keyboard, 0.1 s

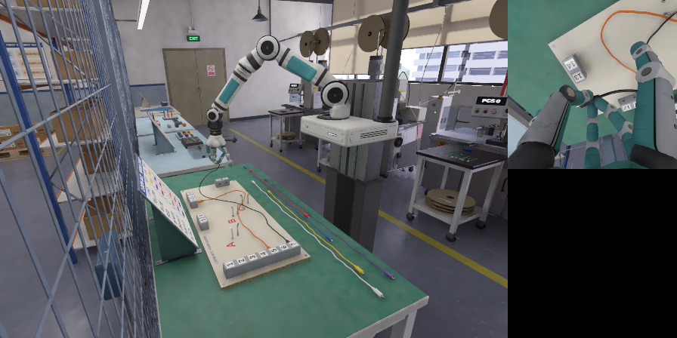R -213 463 1351, -3 100 1, -83 -2 -56, 7, tips 0 -11 145, 89 -29 145, 6 9 145, -7 10 145, -89 -29 145. Base. Camera 1443, -1 36 93, 100 4 0

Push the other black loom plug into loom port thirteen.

> a7 r21 w10 q1 x7 thumb 0 -1 1 ring -1 1 1 little 1 0 0
